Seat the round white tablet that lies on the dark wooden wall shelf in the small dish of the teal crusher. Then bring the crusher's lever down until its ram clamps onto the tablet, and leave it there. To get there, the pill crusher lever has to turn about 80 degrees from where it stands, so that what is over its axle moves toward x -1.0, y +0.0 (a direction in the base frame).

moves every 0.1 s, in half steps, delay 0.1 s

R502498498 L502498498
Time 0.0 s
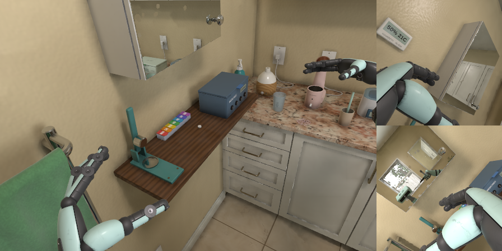C535 R571562380405496469468514594081t513490603i518589604m503590605e647617410 L477555301558496581575541448081t513510603i518411604m503411605e479630217

Rm500499500
Ri498500500m500484499
Ri496500500m500463488
Ri496500500m501453468
Ri497500500m502464463
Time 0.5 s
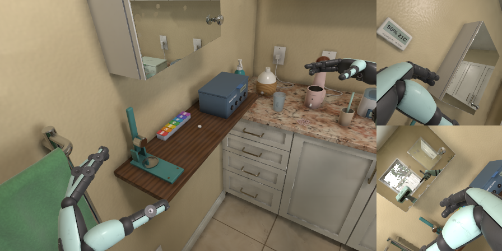C535 R571562380405496469468514594069t513490603i515589604m504554593e647617410 L477555301558496581575541448081t513510603i518411604m503411605e479630217

Rm501483472
hold
Rm500498494
Rm500500496
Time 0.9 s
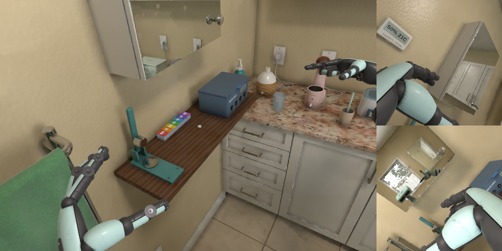C535 R571562380405496469468514594061t513489603i513589604m505536565e647617410 L477555301558496581575541448081t513510603i518411604m503411605e479630217

hold
Re482502506
Re471506512
R490508508501502496500t500506501i500495501
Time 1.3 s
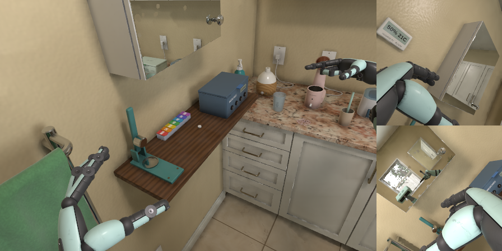C535 R571562381405496469469514594061t513490603i513589604m505537563e644618411 L477555301558496581575541448081t513510603i518411604m503411605e479630217

R474524525501506488500t500509500i499490498
R460540542502512480500t500512495i500488494e509506498
R447554556502516474500t500513489i500487487
R437562564502516470500t500511487i500489488
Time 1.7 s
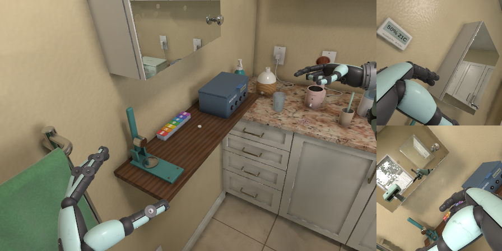C535 R560573391403512477480518596037t513505597i513572596m505537563e645618411 L478555301558496581575541448081t513510603i518411604m503411605e479630217

R437564566502516470500t500511491i500490493
R437564564502518470500t501511495i501490498
R437562564502518470500t501510498i501495500
R440558561502516472500t501505499i501495500e493428496
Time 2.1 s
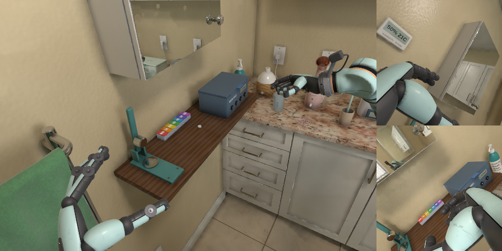C535 R546588407407535489496519598020t514517591i514562592m505537563e648608409 L478555301558496581575541448081t513510603i518411604m503411605e479630217

R445552554504514474500i500496500e480428498
R451550555503514476500e457458509
R448554560501516476500t500501500e431498526
R439560563502518472500
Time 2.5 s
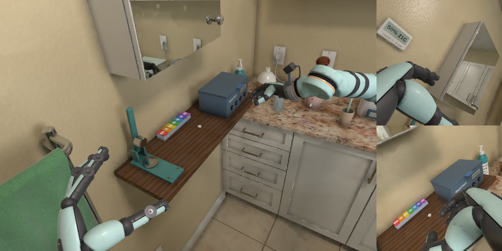C535 R535600418414550498508518598017t514518590i514558592m505537563e638600412 L478555301558496581575541448081t513510603i518411604m503411605e479630217

R433562563504518470500t500503499i501496498m501500499
R431564563504516470500t500501500i500500499m501500500
R433564563502516470500t500501500i500501500e408496509
R435562564502518470500e410472499
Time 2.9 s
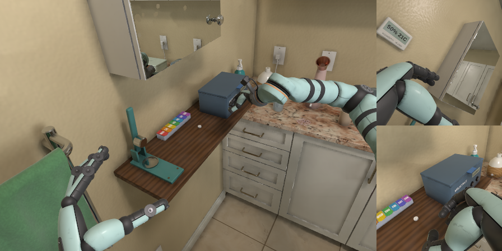C535 R520615434428569509524513596014t514520590i514557591m506537562e617603416 L477555301558496581575541448081t513510603i518411604m503411605e480630217

R435560564504518470500e399474492
R435560562506516473500e395478485
R443552553505514477500e406482480
R458536542504512482500e421482477
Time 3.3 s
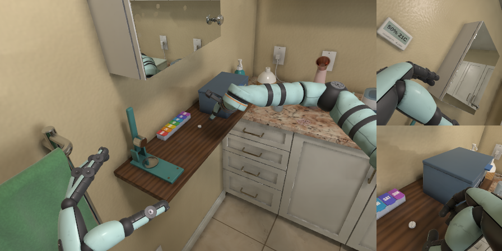C535 R506630447446583518537504593015t514520590i514558591m506537562e596598414 L477555301558496581575541448081t513510603i518411604m503411605e479630217

R473524529503508488500e437490480
R484512519502504492500e456496484
R492504508503502497500e473498490
R500498502
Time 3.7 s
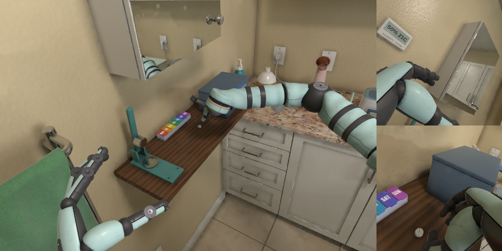C535 R502634452453586521540500591015t514520590i514558591m506537562e587596410 L477555300558496581575541448081t513510603i518411604m503411605e480630217

hold
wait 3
R502496498 L502496498
R504494499
hold
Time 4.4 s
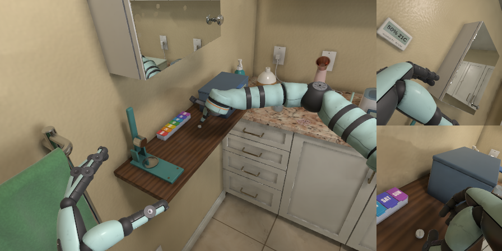C535 R502634452453586521540500591015t514520590i514558591m506537562e587595410 L477554301558496581575541448081t513510603i518411604m503411605e479630217

hold
hold
R498508502
R490522506e479506493
R484532509e472508490
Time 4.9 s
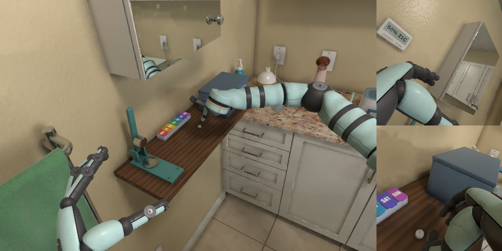C535 R501636453453586521541500591015t514520590i514558591m506537562e586596410 L477554300558496581575541448081t513510603i518411604m503411605e479630217

R481536510500500500500e470518489
R488534510e475514491
R495530505
R498518502
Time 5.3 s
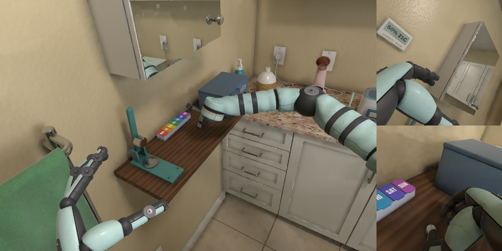C535 R498644455453586521541500591015t514520590i514558591m506537562e581599408 L477555301558496581575541448081t513510603i518411604m503411605e480630217

R502510500
hold
R502498498
R502498498
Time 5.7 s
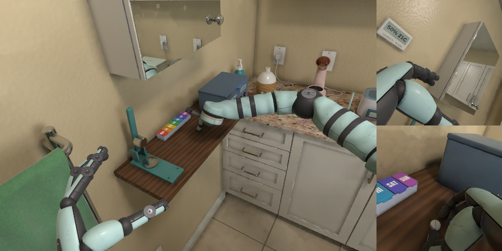C535 R497646455453586521541500591015t514520590i514558591m506537562e581600408 L477554300558496581575541448081t513510603i518411604m503411605e480630217

hold
hold
R502500498
R502502498
R502504498
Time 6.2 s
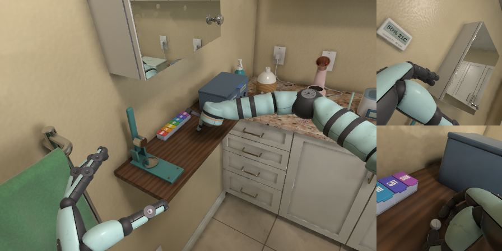C535 R497647455453586521541500591015t514520590i514558591m506537562e581600408 L477554300558496581575541448081t513510603i518411604m503411605e480630217

R504504499
R504502499
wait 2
R502500500t500505500i500495500
R500500500
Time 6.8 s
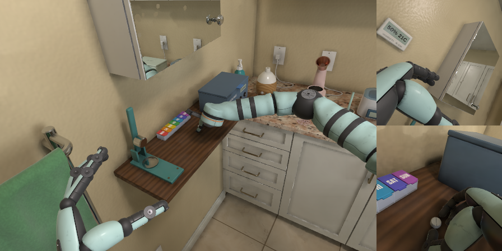C535 R497648455453586521541500591015t515521590i514558591m506537562e581600408 L477554300558496581575541448081t513510603i518411604m503411605e480630217

hold
R502498500i501496500
Ri500496501
Rt499502500i500496500
